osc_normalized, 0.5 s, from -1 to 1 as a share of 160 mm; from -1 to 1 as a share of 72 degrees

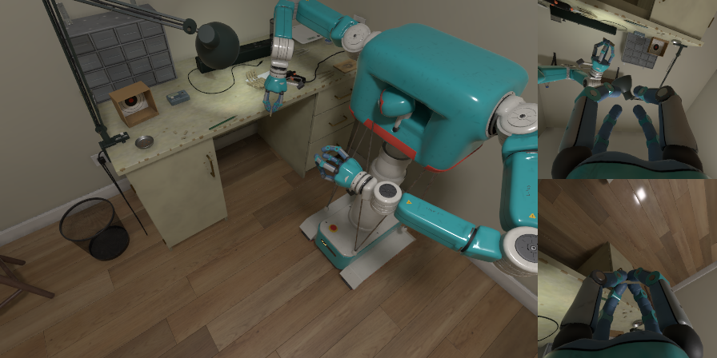R 362 -356 883, 23 7 -97, 97 9 24, 6, tips 0 -10 122, 9 0 123, 0 10 122, -10 0 122. L 415 -21 936, 12 -99 -6, 49 11 -86, 27, tips 0 21 123, 21 0 123, 0 -20 123, -21 0 123. Camera 881 372 1540, -37 -52 -77, -82 57 1

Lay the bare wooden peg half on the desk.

[-0.113, -0.781, -0.206, 0.023, 0.094, -0.257, 1.00, 0.000, 0.000, 0.000, 0.000, 0.000, 0.000, 0.000, 0.000, 0.000, 0.000, 0.000, 0.000, 0.000, 0.000, 0.000, 0.000, 0.000, 0.000, 0.56, 0.000, 0.000, 0.000, 0.000, 0.000, 0.000, 0.000, 0.000, 0.000, 0.000, 0.000, 0.000]
